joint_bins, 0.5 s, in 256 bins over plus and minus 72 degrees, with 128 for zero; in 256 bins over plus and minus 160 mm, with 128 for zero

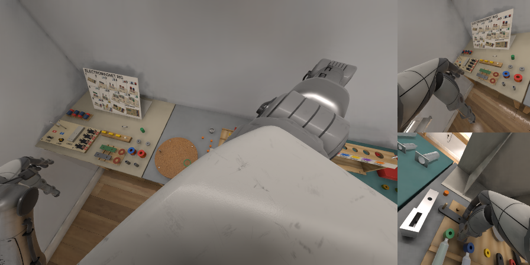R joints 2 80 -98 81 -15 34 -11, 36 -529 8, 0 0 -100, -43 90 0, 6, tips 17 34 122, 18 66 123, 7 47 80, -11 44 71. L joints 20 30 -20 144 19 -115 43, 497 234 392, 0 0 -100, -100 0 0, 104, tips 9 10 133, 25 -112 135, 6 -113 135, -11 -113 131. Torso joints 937. Base. Head -44 60. Camera 101 -48 838, 36 -35 -87, -69 -72 0

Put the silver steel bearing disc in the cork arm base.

128 132 128 133 127 127 129 0 128 130 128 128 126 128 128 128 125 128 128 125 128 128 128 128 128 128 128 255 128 128 128 128 128 128 128 128 128 128 128 128 128 128 128 128 128 128
